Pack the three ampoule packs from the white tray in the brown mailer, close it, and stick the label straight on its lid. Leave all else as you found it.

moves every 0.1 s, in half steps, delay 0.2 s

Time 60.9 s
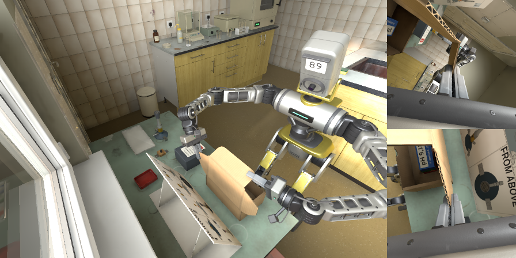C539 R499668403525590464419499442002e522633483 L542647363429505571476404483002e653637330

L499520497472500540500
L501512498483498523500
hold
L501500498
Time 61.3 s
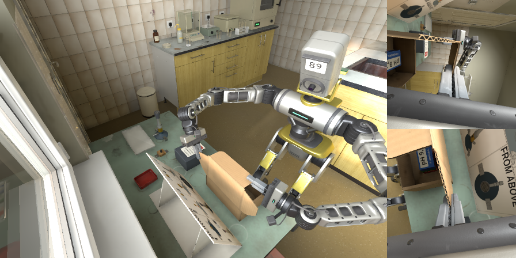C539 R499668403525590464419500442002e522633483 L542653363429496571516402511002e653648331

hold
L501498498502500496500
L501488498512500481500
L501480498526500465515
L499474497534500452500
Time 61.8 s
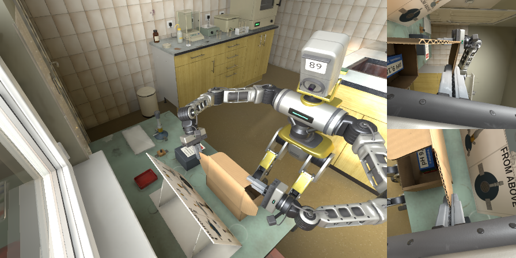C539 R499668403525590464419499442002e522633483 L543653363429497570516402511002e653648331

L498472499539500445518
Re501502498 L495472496539500445500e489442500
Re500492500 L497474492536500448500
L509480480524500465500
